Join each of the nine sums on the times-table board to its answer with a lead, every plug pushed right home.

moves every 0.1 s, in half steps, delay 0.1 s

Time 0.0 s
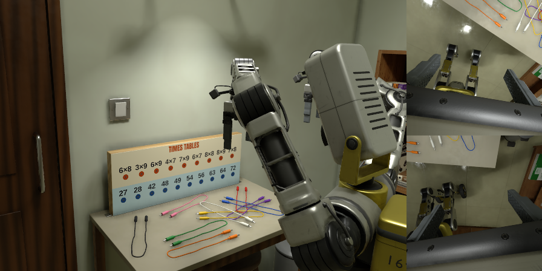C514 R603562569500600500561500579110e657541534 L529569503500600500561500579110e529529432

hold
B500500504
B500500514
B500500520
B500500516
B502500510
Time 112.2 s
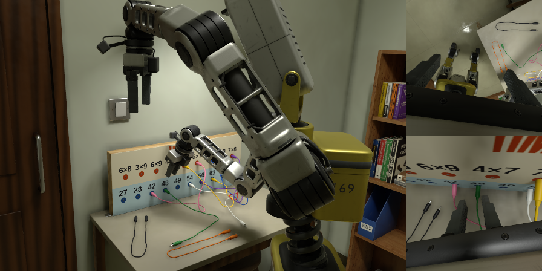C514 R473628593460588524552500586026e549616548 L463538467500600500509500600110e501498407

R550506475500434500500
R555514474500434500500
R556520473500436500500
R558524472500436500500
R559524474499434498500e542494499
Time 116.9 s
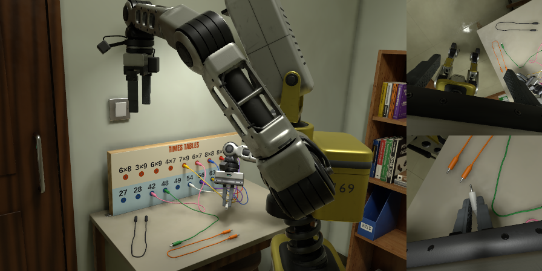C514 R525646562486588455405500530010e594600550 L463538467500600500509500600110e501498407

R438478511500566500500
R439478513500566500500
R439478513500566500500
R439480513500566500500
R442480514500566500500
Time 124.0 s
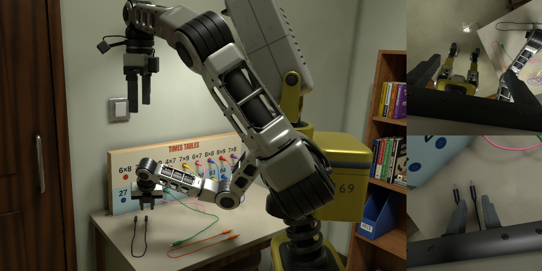C514 R452653557494588547599500513026e525621528 L463538467500600500509500600110e501498408

hold
R500500500
hold
R501502502
R499514510
R499530517
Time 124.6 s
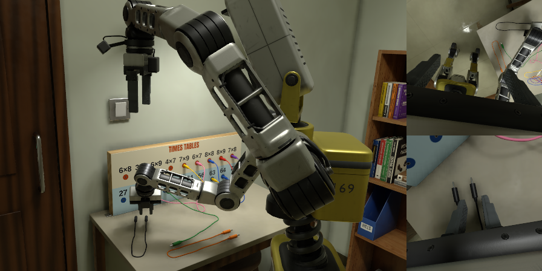C514 R451656558493588547599500513026e526621528 L463538467500600500509500600110e501498407

R497538521
R497540521e502496511
R496530517
R499520510
R499510503
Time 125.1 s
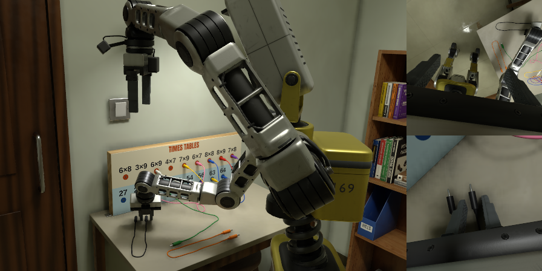C514 R451664563494588547599500513026e526620529 L463538467500600500509500600110e501497407

hold
hold
R500502500497500499474
hold
hold
hold
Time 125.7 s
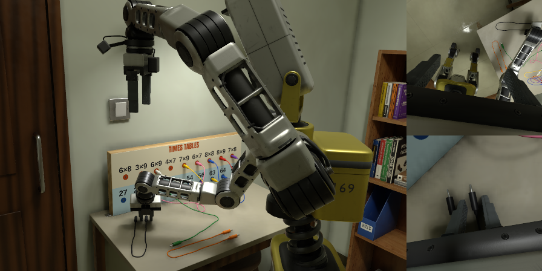C514 R451664563494589546599500513026e526620529 L463538467500600500509500600110e501497407

hold
hold
hold
hold
R500476500500496500500
R499448503500492500500
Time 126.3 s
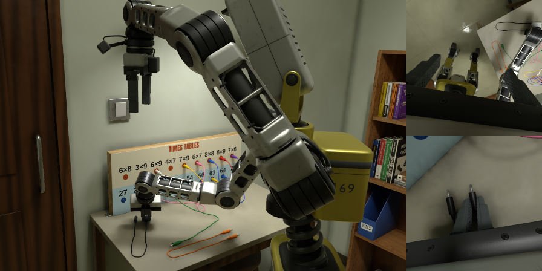C514 R451663562493589546599500514010e526620530 L463538467500600500509500600110e501498407

R500426512500474500500
R500422519500454500500
R495442529500442500500
R486472540500442500500
R478506543502462499500
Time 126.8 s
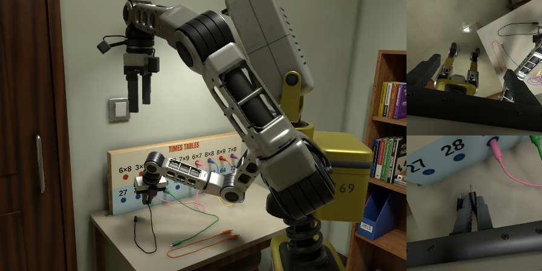C514 R449647569476589539586500552010e532617540 L463538467500600500509500600110e501498407

R476526540500484500500
R484520523
R494506509501498502500
hold
hold
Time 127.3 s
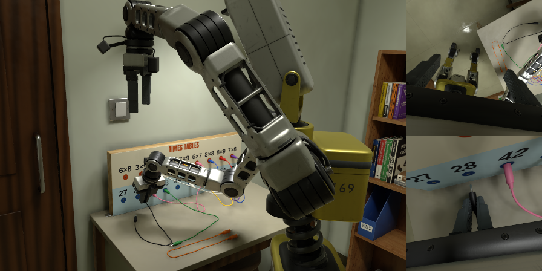C514 R446651574473588538581500558010e531616542 L463538467500600500509500600110e501497407

hold
R495500508499500498500
R488500515496500498500
R486500519
R486500519
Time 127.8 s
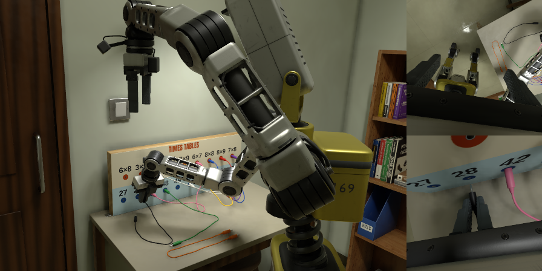C514 R444651577473589536581500558010e529614543 L463538467500600500509500600110e501497407

R489500519
R488498518
R488500518
R484500523
R481498526
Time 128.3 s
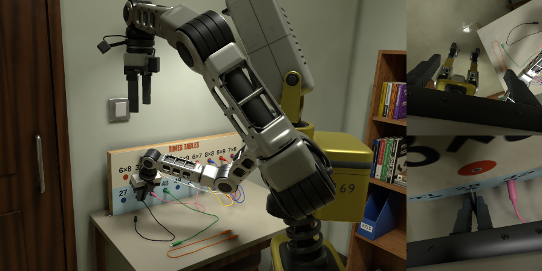C514 R442651580475590535581500558010e525612544 L464537466500600500509500600110e501497407

R477498531
R479498530
R486498519
R495498508
R504496495
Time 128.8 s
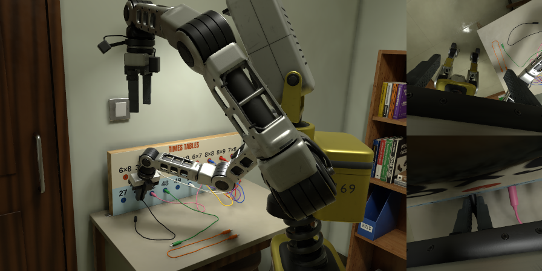C514 R441651581475590535581500558010e524611544 L463538467500600500509500600110e501498407

R506496494
hold
hold
hold
R506496494501502497516
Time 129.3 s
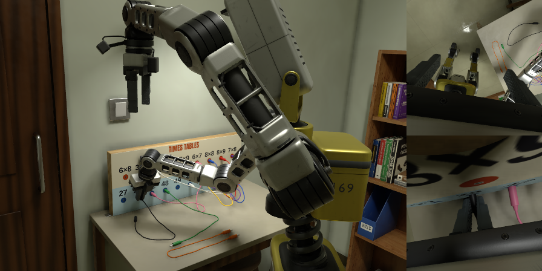C514 R441651581473589536581501559010e525612544 L463538467500600500509500600110e501498408

hold
R504496495500500500500
R502502499
hold
hold
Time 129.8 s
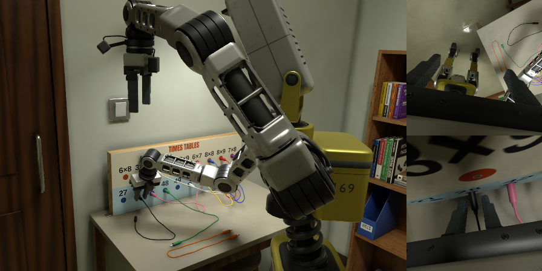C514 R442651581474589537581500558026e526613544 L463538467500600500509500600110e501497407

hold
R504482488500502500500
R509468473500508500500
R509474447500524500500
R502490422500540500500
R495510408503550501500e463514438
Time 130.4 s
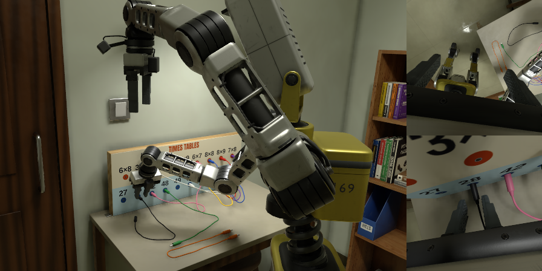C514 R443646572478589539588500548026e523615538 L463538467500600500509500600110e501498407

R494528409503554501500
R495538437503542501500
R494540468500526500500
R496526491500512500500
R498510497500504500500
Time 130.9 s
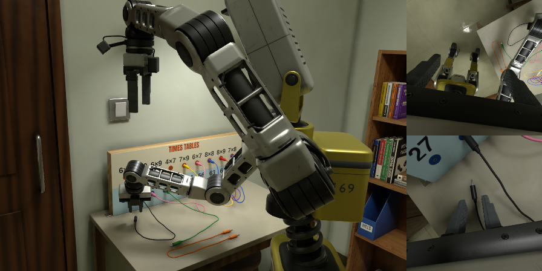C514 R442654556494589546599500514026e516616526 L463538467500600500509500600110e501497407

R500500500
hold
R501502502
R499514510
R498528518
